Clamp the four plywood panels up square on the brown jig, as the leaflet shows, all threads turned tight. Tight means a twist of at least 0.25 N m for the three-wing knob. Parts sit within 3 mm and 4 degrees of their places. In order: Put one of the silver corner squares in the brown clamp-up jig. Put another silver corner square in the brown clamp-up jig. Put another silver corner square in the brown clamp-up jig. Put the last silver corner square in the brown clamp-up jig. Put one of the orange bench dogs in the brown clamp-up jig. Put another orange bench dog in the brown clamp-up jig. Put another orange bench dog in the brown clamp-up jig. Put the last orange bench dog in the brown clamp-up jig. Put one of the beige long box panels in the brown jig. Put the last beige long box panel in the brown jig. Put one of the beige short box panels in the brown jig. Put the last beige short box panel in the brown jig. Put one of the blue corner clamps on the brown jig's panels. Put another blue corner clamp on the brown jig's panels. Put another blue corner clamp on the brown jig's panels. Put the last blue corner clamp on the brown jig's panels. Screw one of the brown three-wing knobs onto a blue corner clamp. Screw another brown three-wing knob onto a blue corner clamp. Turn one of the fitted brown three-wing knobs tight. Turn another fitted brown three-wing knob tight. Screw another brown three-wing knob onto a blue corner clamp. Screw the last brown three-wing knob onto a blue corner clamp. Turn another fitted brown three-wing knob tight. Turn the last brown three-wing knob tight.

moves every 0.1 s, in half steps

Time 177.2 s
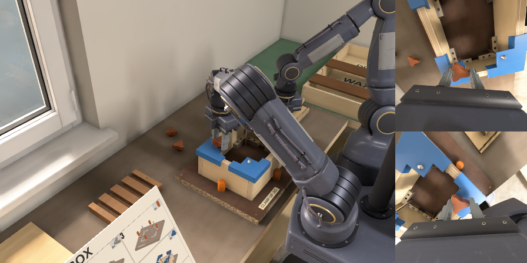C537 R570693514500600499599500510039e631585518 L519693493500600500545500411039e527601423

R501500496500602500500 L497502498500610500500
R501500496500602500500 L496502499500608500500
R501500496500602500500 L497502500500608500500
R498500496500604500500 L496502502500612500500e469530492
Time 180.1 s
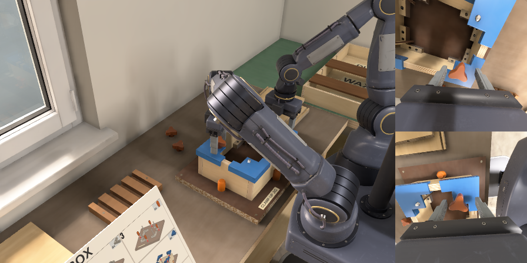C537 R570693513500600500578500438068e630584514 L518694493500600500461500408068e521606421

R505498504500388500500 L507498498500388500500
R502498504498388499500 L506498499500386500500
R502500504498384499500 L506498499500384500500
R500500503500386500500 L506500502500388500500e516488512
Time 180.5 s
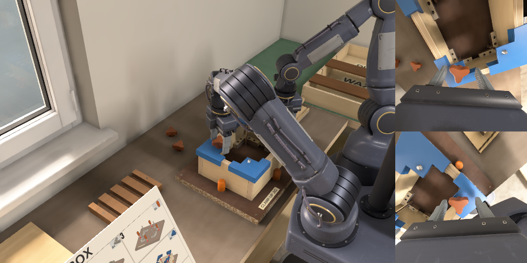C537 R570693514500600500595500530068e631585518 L519694493500600500554500416068e526601423

R500498503499386502500 L506498502500386500500
R498498503500388500500 L504498501500386500500
R498500503500388500500 L503498502500388500500
R497500500500386500500 L502500504500386500500
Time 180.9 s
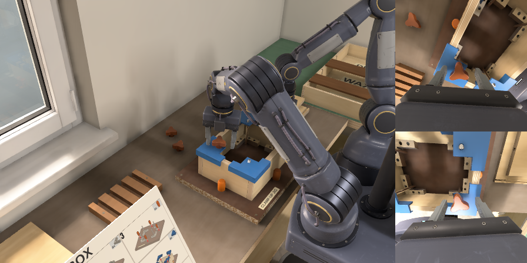C537 R570693515500600500540500592068e631586522 L520694494500600500599500486068e531598426

R497498500500388500500 L502498504500388500500
R497498500500384500500 L502498504500384500500
R497500498500386500500 L500498503500386500500
R497500498500384500500 L498498503500384500500
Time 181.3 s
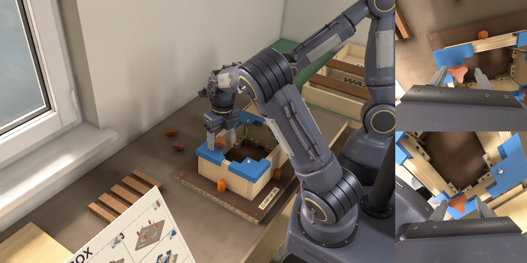C537 R569693515500600500454500589068e631587525 L520694495500600500574500568068e536595430

R498498496500386500500 L498498503500388500500
R498498496500386500500 L499500502500388500500
R499500494500384500500 L498500499500384500500
R499500494500384500500 L497498498500384500500
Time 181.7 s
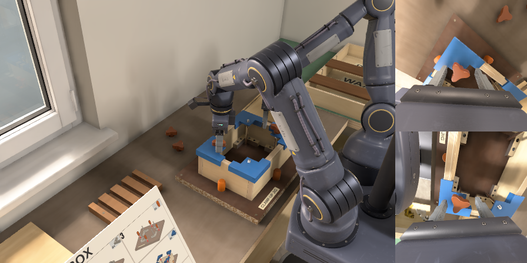C537 R568693514500600500406500534068e630589529 L519694496500600500508500600068e541593433

R500498493500386500500 L497498498500384500500e518494513
R502498494500386500500 L497500498500386500500
R504500495500386500500 L497500498500388500500
R504500495500388500500 L500498497499388502500
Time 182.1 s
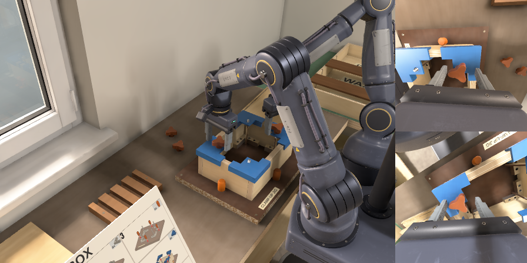C537 R568693513500600500414500449068e630591533 L518694495501600500428501570068e546592437

R504498495498388499500 L501498496499386502500
R505498496498386499500 L499498494502386501500
R505500496499388502500 L499500494502390501500
R505500496499408502500 L502500494500410500500
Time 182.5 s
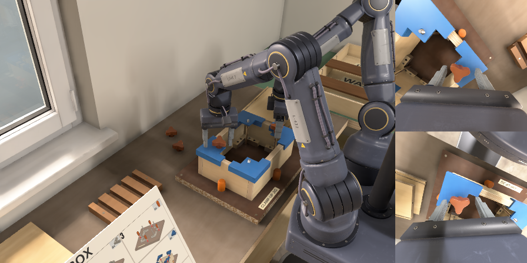C537 R569693513500600500483500401068e631594537 L517694494500600500400500490068e553590441

R504498498500436500460 L502498497500436500460e524498518
R503498500500464500460 L501498496500464500460
R501500498500488500460 L501500498500488500460
R500500497500498500460 L501500498
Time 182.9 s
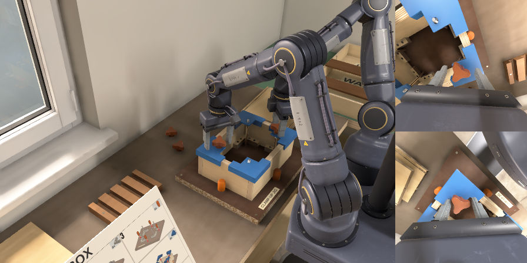C537 R569693513500600500515500401044e631595539 L518694494500600500408500460060e556590443

R501498498500500500473
L501498498500502500471
hold
L503498500500500500500
R500498500500504500500 L503498500500502500500
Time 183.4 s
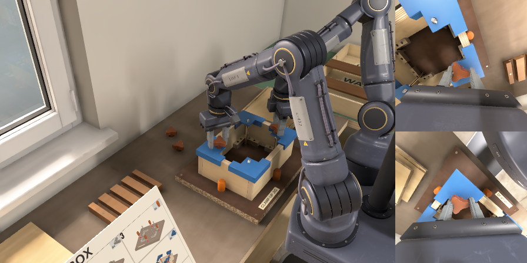C537 R569693512500600500515500401039e631595539 L517694494500600500408500460039e556590443

R500498500500538500500 L502498501500538500500
R497498500502582501500 L503498502500582500500
R497498500502608501500 L502498504500606500500
R498498503500610500500 L503498502500608500500
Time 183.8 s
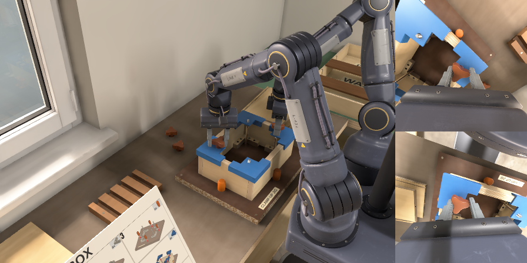C537 R569693513500600500463499407039e631593536 L517694495500600500401500511039e552590441

R498498503501608498500 L505498504500610500500
R499498504503612500500 L505498504500612500500
R499498504502608501500 L506498502500608500500
R501498506501610498500 L506498502500610500500
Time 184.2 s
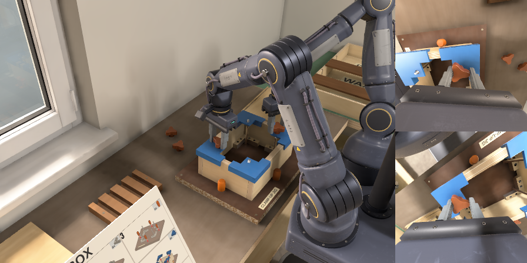C537 R568693513500600499406499465039e630591532 L518694495500600500442500581039e547591437

R502498504501608498500 L506498499500608500500
R504498505503610500500 L506498499500610500500
R504498505501610498500 L506498499500610500500
R505498504501612498500 L507498498500612500500
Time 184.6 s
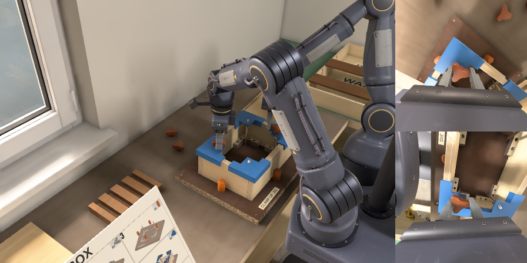C537 R568693514500600500407500536039e630589528 L519694495500600500510500599039e542593434

R505498504501610498500 L505498496500610500500
R506498502501608498500 L505498496500608500500
R506498502501612498500 L504498495500612500500
R507498500501610498500 L504498495500610500500
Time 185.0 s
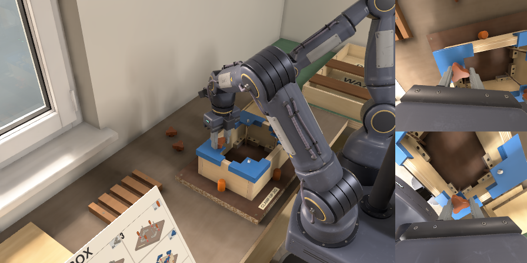C537 R569693515500600500474500597039e631587524 L520694495500600500586500550039e537595430

R507498500500610500500 L502498497500610500500
R507498498500608500500 L501498496500608500500
R507498498501610498500 L501498496500610500500
R505498496500610500500 L501498496500612500500
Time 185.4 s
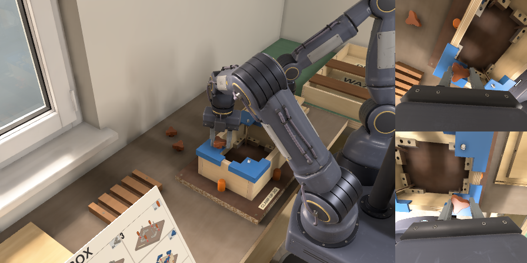C537 R570693515500600500555500584039e631586521 L520694494500600500595500469039e532597426

R505498496500610500500 L500498497500610500500
R504498495500612500500 L500498497500612500500e471520486
R504498495500612500500 L498498499500612500500
R502498494500608500500 L498498499500608500500
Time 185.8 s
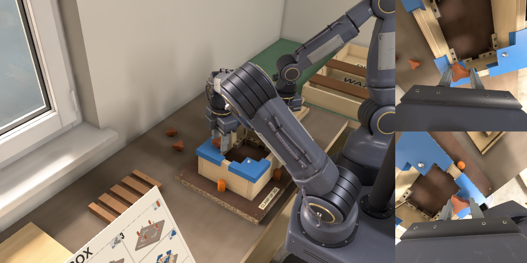C537 R570693514500600500599500514039e630584517 L519694493500600500540500408039e527601423

R501498496500608500500 L497498500500608500500
R499498494500612500500 L497498500500612500500
R499498494500612500500 L499498502500612500500
R498498496500612500500 L499498502500610500500
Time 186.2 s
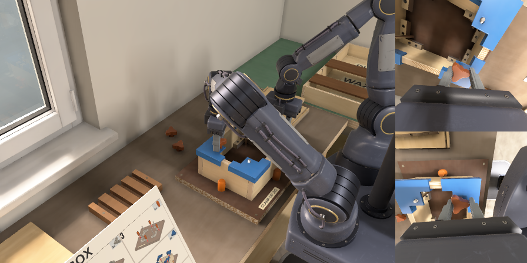C537 R570694513500600500578500437039e629583513 L518694493500600500459500409039e522605421

R497498498500610500500 L500498503500610500500
R497498498500606500500 L500498503500606500500
R498498499500574500500 L500498503500574500500
R500498500500528500500 L502498501500530500500
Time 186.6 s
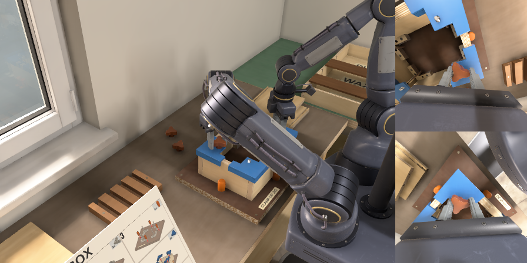C537 R569694513500600500520500402039e628583509 L517694494500600500411500455039e517609420

hold
R501498498500500500500
hold
R501498498500500500529 L503498500500500500529
hold
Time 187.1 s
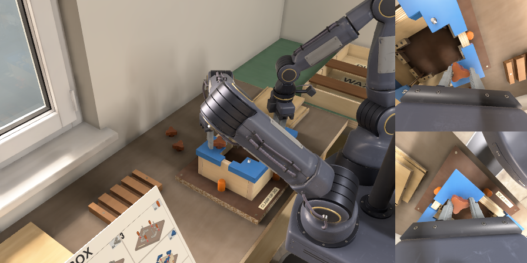C537 R569694513500600500513500401039e628583508 L517694494500600500408500461039e517610420

hold
hold
hold
hold
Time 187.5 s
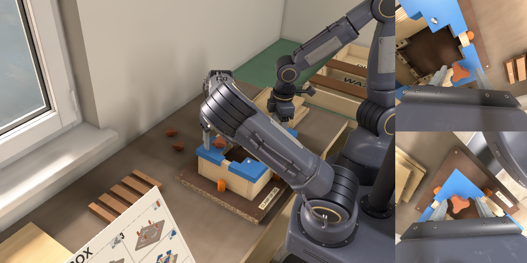C537 R569693512500600500514500401068e628583508 L518694494500600500408500461068e517610420

R503498500500496500500 L501500498500496500500
R504498501500460500500 L502498497500460500500e504496498
R506498502500414500500 L504496495502416501500
R506498502500392500500 L504494495500392503500
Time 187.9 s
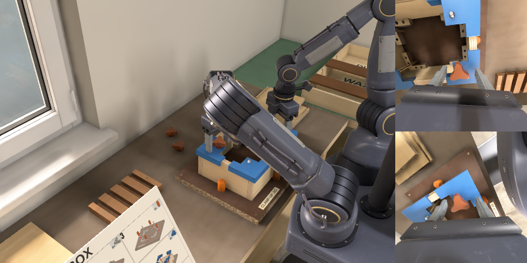C537 R570693513500600500554500416068e629583510 L518694493500600500433500426068e519608420

R506498502499388502500 L505496496500388500500
R505500504499388502500 L505498496500386500500
R505500504500386500500 L507498498500384500500
R503498502500384500500 L507498498500384500500
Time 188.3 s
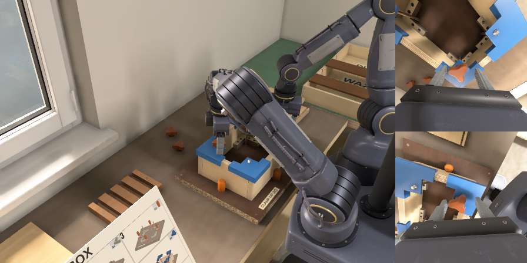C537 R570693513500600500599500487068e630584515 L519694493500600500513500401068e525602422

R502498504500386500500 L506500499500386500500
R501500506500388500500 L506498499500388500500
R500500503500386500500 L506498502500386500500
R499498502500388500500 L506498502500388500500
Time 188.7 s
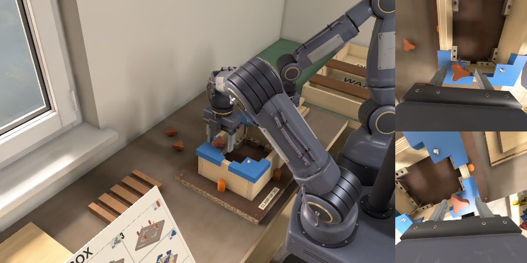C537 R570693514500600500575500566068e631585519 L520694493500600500584500446068e530598425

R499498502500386500500 L505498504500388500500e515490513
R499500502500384500500 L503498502500384500500
R497500500500386500500 L503500502500384500500
R497498500500388500500 L502498504500388500500
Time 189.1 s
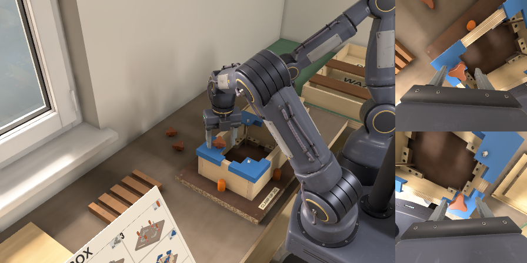C537 R569693515500600500498500600068e631586523 L520694494500600500596500529068e535595428

R496498499500386500500 L502498504500386500500
R496500499500384500500 L499498504500384500500
R497500498500386500500 L498498503500386500500
R498498496500386500500 L498500503500386500500
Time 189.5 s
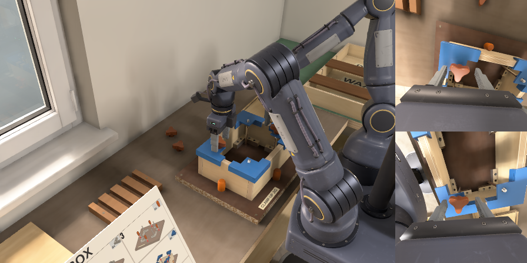C537 R568693515500600500422500563068e630588527 L520694495500600500540500592068e540593432

R499498494500386500500 L499500502500386500500
R499500494500384500500 L498498499500384500500
R500500493500384500500 L497498498500384500500
R502498494500386500500 L496498499500386500500
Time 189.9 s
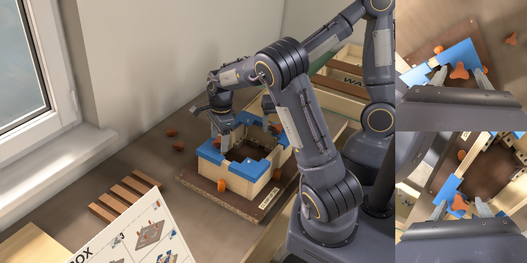C537 R568693514500600500402500479068e630590530 L519694495501600500454500589068e545592436

R504498495500386500500 L497498498500386500500
R504500495500388500500 L498498496500388500500
R505500494500386500500 L496500495499386502500e522498514
R505498496500386500500 L498500493499386502500
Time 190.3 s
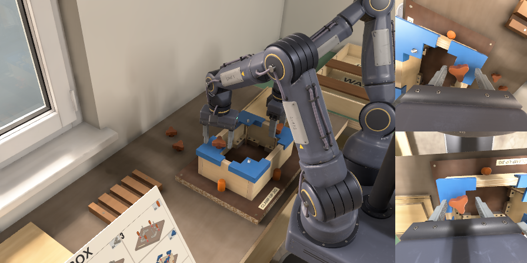C537 R568693513500600501443501418068e630592534 L518694495500600500406500533068e551591439

R505498496498388499500 L499498494500388500500
R504498498498408499500 L501498496502408501500
R504500498499436502460 L501500496500436500460e531498522
R502500497499464502460 L502500497500464500460
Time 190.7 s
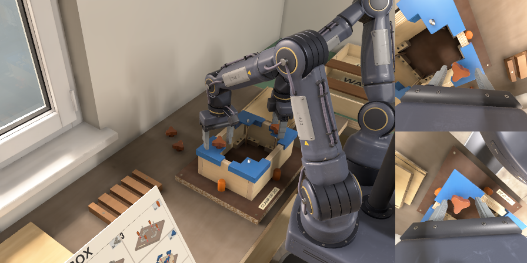C537 R569693513500600500511500401068e631594538 L518694494500600500407500462068e557590443

R501498498500488500460 L503498500500488500460
hold
L500498497500502500460
R501500498500500500469 L501498498500502500473
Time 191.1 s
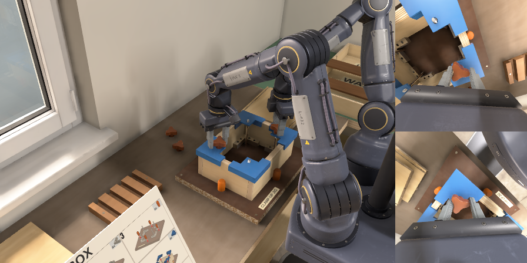C537 R569693513500600500514500401041e631594538 L517694494500600500408500460040e558590444

hold
hold
R502500501502504501500 L503498500500504500500
R500500500502538501500 L502498501500538500500
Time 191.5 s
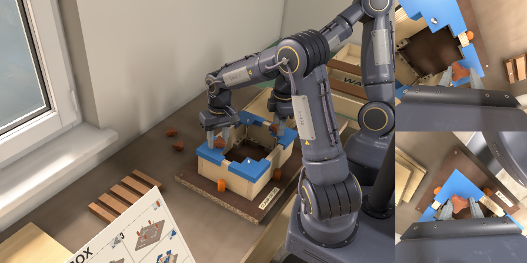C537 R569693512500600500510500400039e631594538 L517694494500600500407500464039e558590444

R499500502500582500500 L503500502500582500500
R499500502500606500500 L503500502502606501500
R498500503501612498500 L505500504500610500500
R498500503501612498500 L506498502500610500500
